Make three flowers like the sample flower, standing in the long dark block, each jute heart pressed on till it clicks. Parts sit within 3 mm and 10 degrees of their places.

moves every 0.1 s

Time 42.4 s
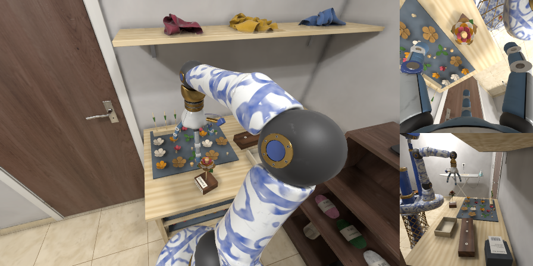C539 R495601365500600501422501438142t500418647i571541647m429541647e531535292

hold
R500503500
R500509500e500509500
R500516500e500518500
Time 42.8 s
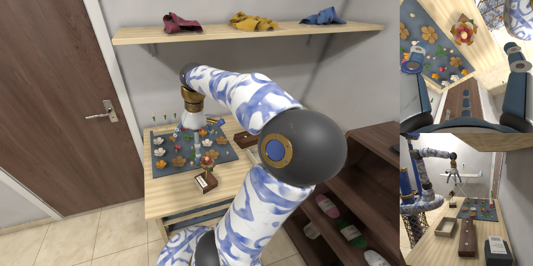C539 R495602365500600501422501438142t500418647i571541647m429541647e531535292

R500518500e500521500
R500513500e500515500
R500506500
hold
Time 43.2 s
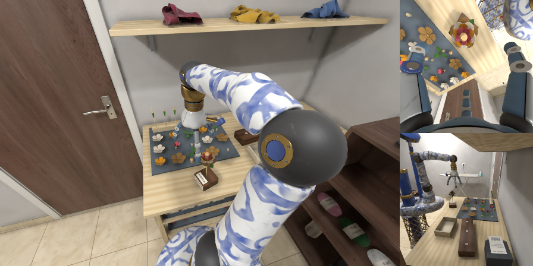C539 R495601365500600501422501438142t500418647i571541647m429541647e531535292

hold
hold
hold
B501502499
B503509496
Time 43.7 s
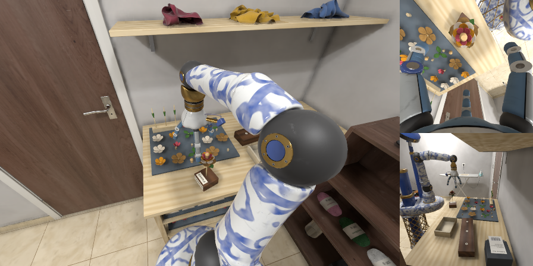C539 R494601365500600501422501438142t500418647i571541647m429541647e531535292

B506518491
B509528486
B512536482
B514543479
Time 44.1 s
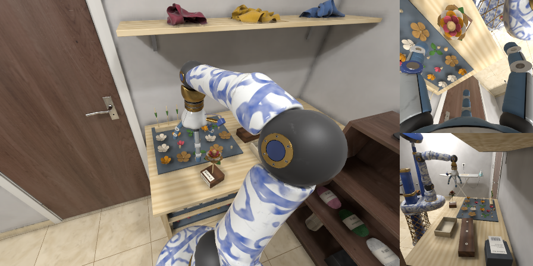C539 R494601365500600501422501438142t500418647i571541647m429541647e531535292

B517550475
B519556472
B521560470
B522563469
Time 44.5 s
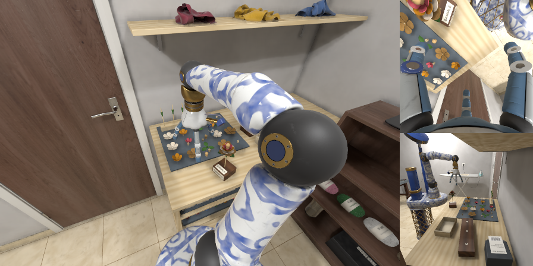C539 R494601365500600501422501438142t500418647i571541647m429541647e534535293

B522565468
B522566467
B523565467
B522563468
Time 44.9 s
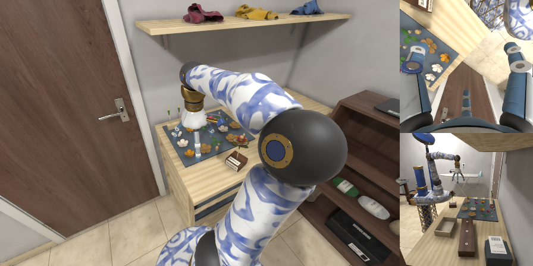C539 R495601365500600501422501438142t500418647i571541647m429541647e534535294

B521560470
B519556472
B517551475
B515544478
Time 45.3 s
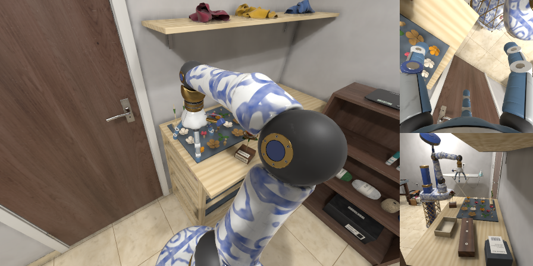C539 R495601365500600501422501438142t500418647i571541647m429541647e531535292

B512537482
B509529486
B506520490
B503510495
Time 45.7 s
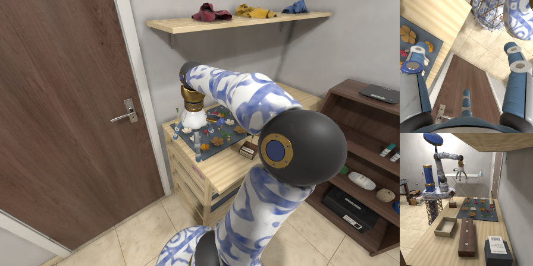C539 R495601365500600501422501438142t500418647i571541647m429541647e532535292

B503504497
B507503492
B513507484
B521512475
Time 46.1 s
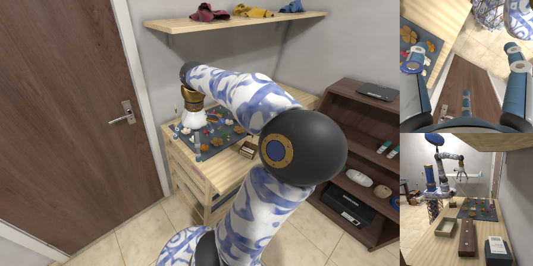C539 R494601365500600501422501438142t500418647i571541647m429541647e532535292

B528516467
B534518460
B539520454
B543522449
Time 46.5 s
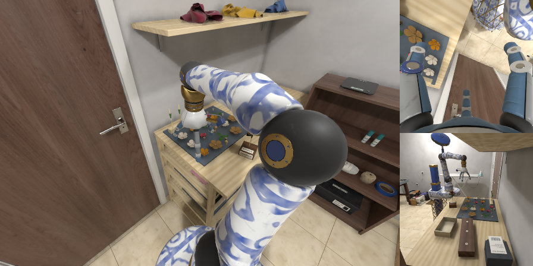C539 R494601365500600501422501438142t500418647i571541647m429541647e531535292

B546524446
B548525443
B549526442
B549526442
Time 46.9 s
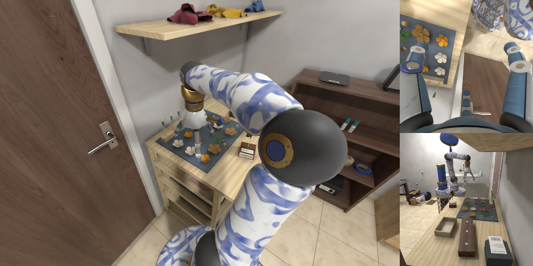C539 R495601365500600501422501438142t500418647i571541647m429541647e531535292

B548525444
B546523446
B543522450
B538520456
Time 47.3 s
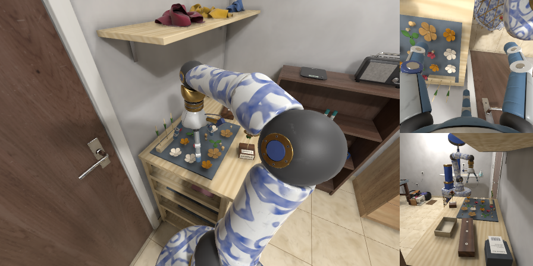C539 R495601365500600501422501438142t500418647i571541647m429541647e531535292

B532517462
B525514469
B519511477
B512507486
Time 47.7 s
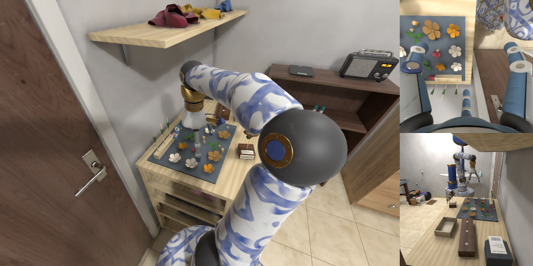C539 R495601365500600501422501438142t500418647i571541647m429541647e532535292

hold
hold
hold
hold
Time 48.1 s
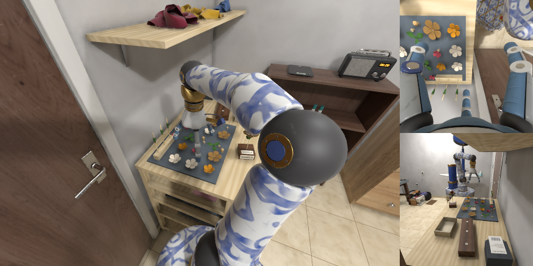C539 R495601365500600501422501438142t500418647i571541647m429541647e531535292

hold
hold
R497508515500502500500t500503500i498499500m502499500
R495516530500504500500t500508500i493496500m507496500e484501527
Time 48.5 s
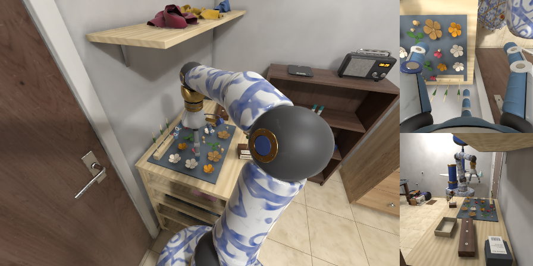C539 R494603368500600500421500439142t500419647i570541647m430541647e528535294

R493520541500507500500t500512500i490494500m510494500e506512547
R494525547500510500500t500510500i491495500m509495500
R492528550500511500500t500508500i491495500m509495500
R489528550501512499500t500506500i491495500m509495500
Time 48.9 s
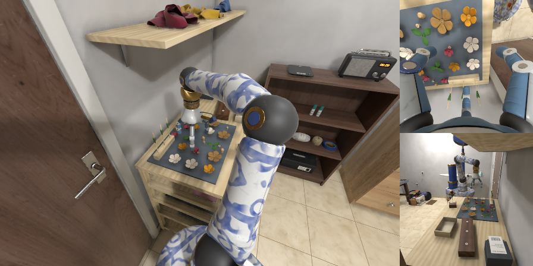C539 R491613389500600499413499451117t500433647i557533647m443533647e532543316

R491528549501512499500t500505500i491495500m509495500
R491529549501512499500t500506500i491495500m509495500
R491529549501512500500t500507500i491495500m509495500
R492529548501512500500t500507500i491494500m509494500
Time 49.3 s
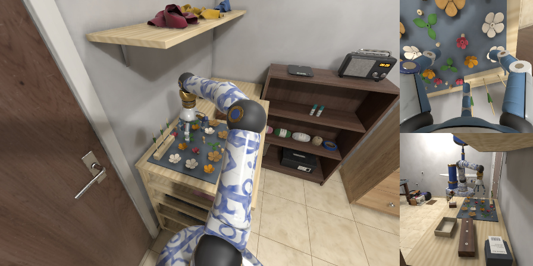C539 R488625410500600499405499467095t500441647i546527647m454527647e528557338

R492530548501512500500t500508500i490494500m509494500
R492531547502512499500t500508500i490494500m510494500
R493528539502510499500t500508500i490494500m510494500e480539529
R494523529502507500500t500508500i489494500m511494500e487535522
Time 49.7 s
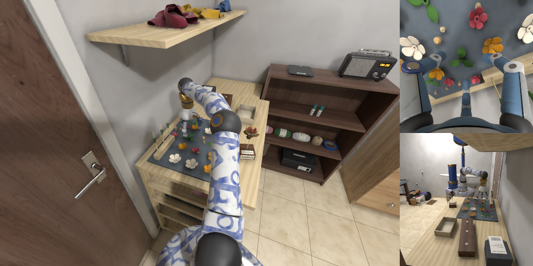C539 R485637427500600499402500482071t500451647i535520647m465520647e519574353

R497516517501504500500t500510500i489494500m511494500e493525514
R499510509t500512499i489494499m512494499
R500504503t500512499m510494499
Rt500512500i495497500m505497500
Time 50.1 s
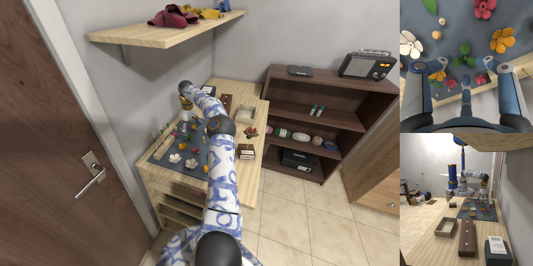C539 R485640431500600499401500485046t500463646i524514647m477514647e517581357

R500500500t500512500i496498500m504498500
Rt500506500i498499500
Rt500508497i487492495m513493495
R500500500t500503500i499499500m501500500
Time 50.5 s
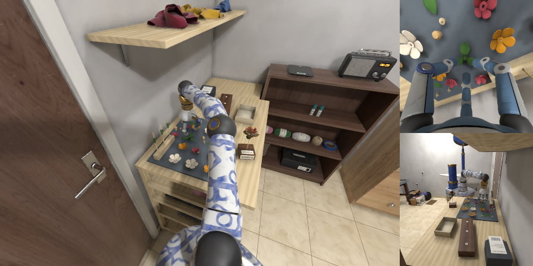C539 R485640431500600500401500485024t500476645i516509645m485509645e517581357

R500505500t500506498i493496497m507496497
R500511501t500497501i505503502m494503502
R501518502t500500501
R501521502500501500500
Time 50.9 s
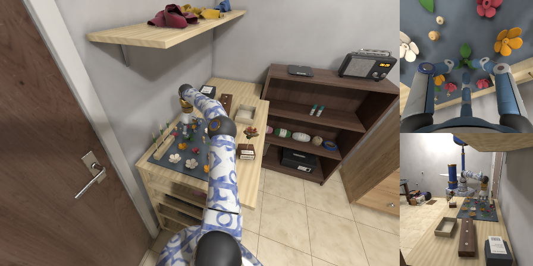C539 R485646432500600500401500485029t500476646i519511646m481511646e518583358

R500519501
R500514500
R500509499
R500505500
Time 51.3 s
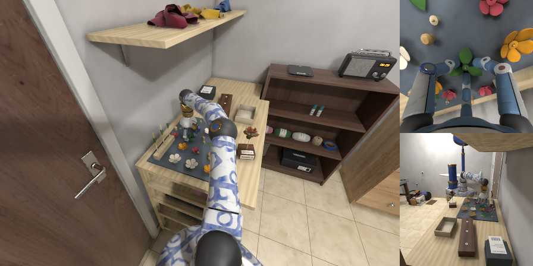C539 R485652432500600500401500486030t500477646i520511646m480511646e519585359

hold
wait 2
Rt500504500i496498500m504498500
Rt500510500i492495500m508495500
Rt500507500i494497500m506497500
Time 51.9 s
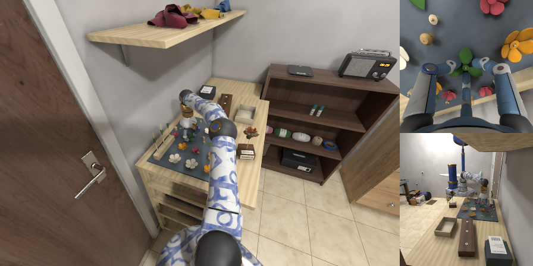C539 R485652432500600500401500486023t500481647i517510647m483510647e519585359

Rt500504499i495497498m505497498
Rt500505498i493496497m507496497
R499498500
R500496500
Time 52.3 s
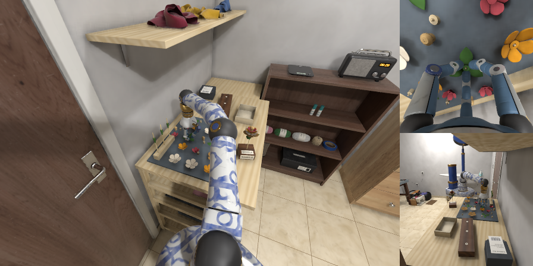C539 R485652432500600500401500486012t500485646i512507646m488507646e519585359

R500493500
R500491500t500504498i495498498
R499487499
R499482499
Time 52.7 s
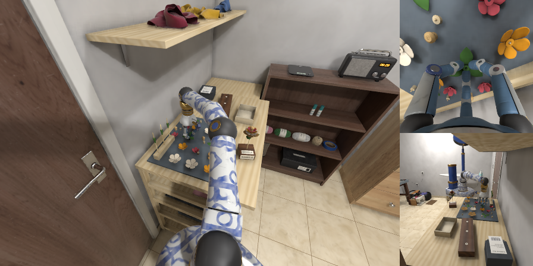C539 R485648432500600500401500486012t500486646i512507646m488506646e518584358

R499476499
R496468498
R490458495
R483452491
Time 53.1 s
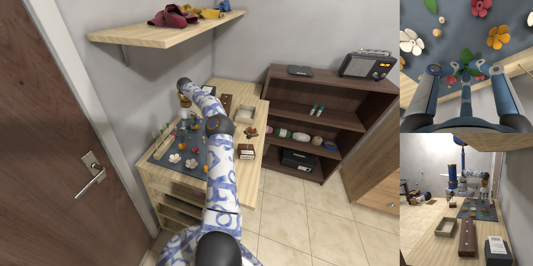C539 R482634430500600500401500486012t500486646i512507646m488507646e515580357

R477453486
R471457482
R465464479
R460471477
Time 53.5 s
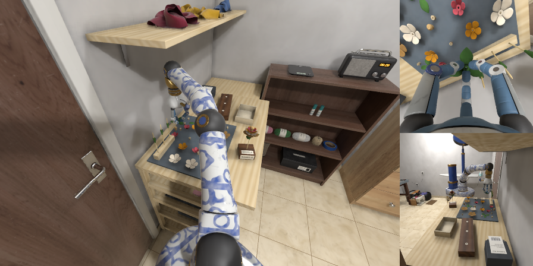C539 R472617424500600500401500485012t500486646i512507646m488507646e506573353

R457479475e479486488
R457486474500500500500t500503499i495496498m505498498
R461492476
R469498481
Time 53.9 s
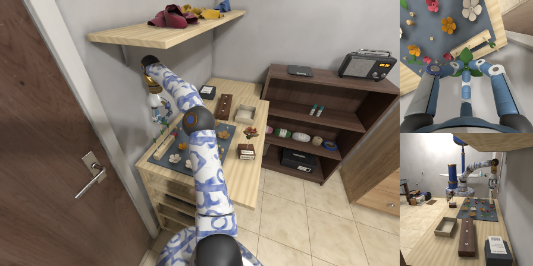C539 R452609412500600500401500485012t500486646i512506646m488507646e498568349

R480501488
R489502493
R495502497
hold
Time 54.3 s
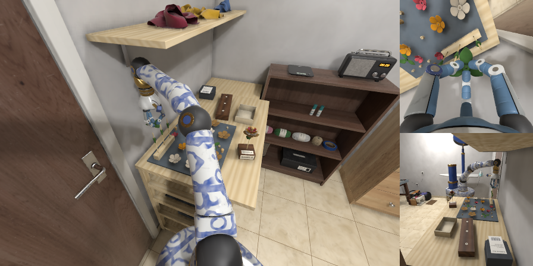C539 R446610409500600500401500485012t500486646i512506646m488506646e496568348

R500500500
Rt500504499i494497497m505497498
hold
hold
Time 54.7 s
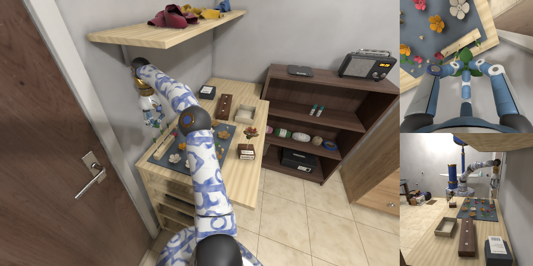C539 R446610409500600500401500485012t500486646i512506646m488506646e496568349

R500501490500500499500
R499501481499500498500
R499501477498500498500t500505498i493496497m506497497
R499502480498500498500
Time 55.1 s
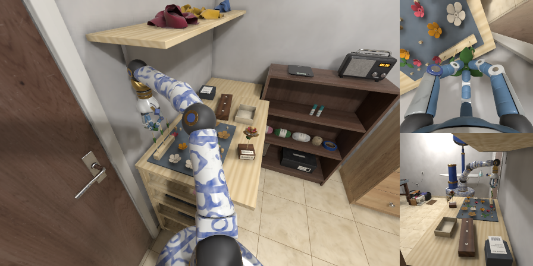C539 R446610402502600499401502486011t500486647i512506646m488506646e499564346

R499503486
R499503491
R500503496
R500503499
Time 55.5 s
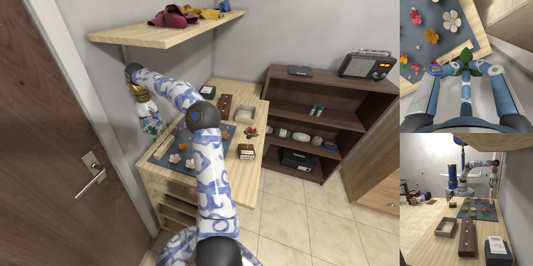C539 R445612398503600498401503485011t500486647i511506646m488506646e502562345

R500504500
R500505500
R500505500
R501505500
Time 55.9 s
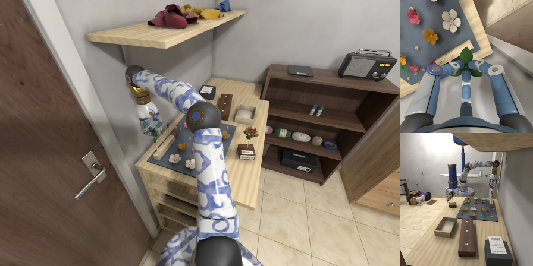C539 R445614398503600498401503485011t500486647i511506646m488506646e502562345

R501507500
R501509500
R500511501
R500511500
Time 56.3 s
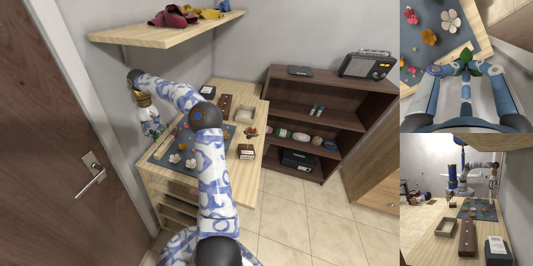C539 R446618398503600498401503485011t500486647i511506646m488506646e503563346

R500511500
R500510500
R500506500
hold
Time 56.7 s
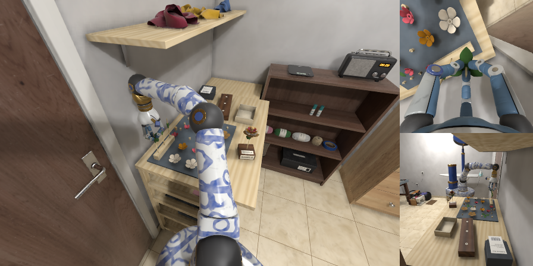C539 R445622398503600498401503485011t500486647i511506646m488506646e504564347

R501500500
hold
hold
hold
Rt500502499i497498498m503499499
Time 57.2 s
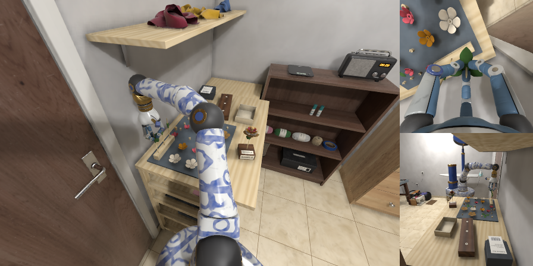C539 R446622398503600498401503485011t500486647i511506646m488506646e504564347

Rt500499500i499500500m501500500
R500499500i501500500m499500500
Rt500499500i501501500m498501500
Rt500498500i502501500
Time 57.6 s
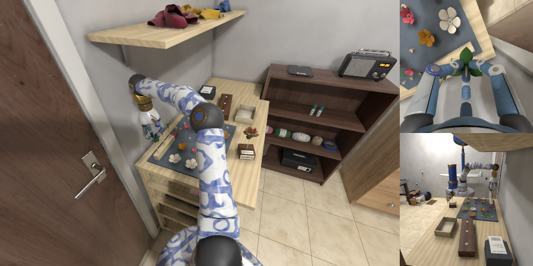C539 R446622398503600498401503485014t500485647i513507647m487507646e504564347

Rt500497500i503502500m497502500
Rt500491500i508505500m493505500
Rt500487500i512507500m488507500
Rt500484500i515509500m485509500
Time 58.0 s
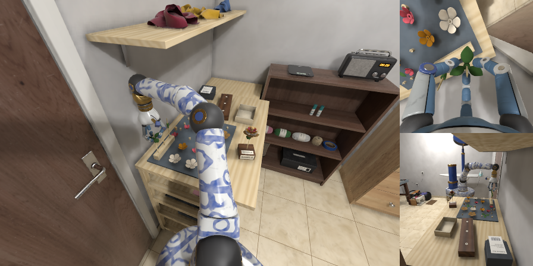C539 R446622398503600498401503485030t500476647i520511647m481511646e504564347

Rt500483500i516509500m484510501
Rt500484500i515509500m485509501
Rm490506500
hold
